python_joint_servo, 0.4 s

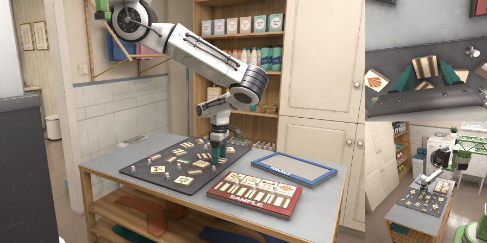R joints 64 64 -124 108 52 -70 -34, 738 -70 23, 0 0 -100, -100 -5 0, 67. Torso joints 600. Base. Camera -278 -566 472, 80 54 -24, 56 -83 -2
arm.servo_j([1.123, 1.116, -2.159, 1.888, 0.912, -1.225, -0.592])
arm.gripper.move(0.067)
torso.move(0.600)
base.move(0.000, 0.000, 0.000)

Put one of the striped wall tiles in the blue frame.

arm.servo_j([1.123, 1.117, -2.158, 1.889, 0.914, -1.226, -0.592])
arm.gripper.move(0.050)
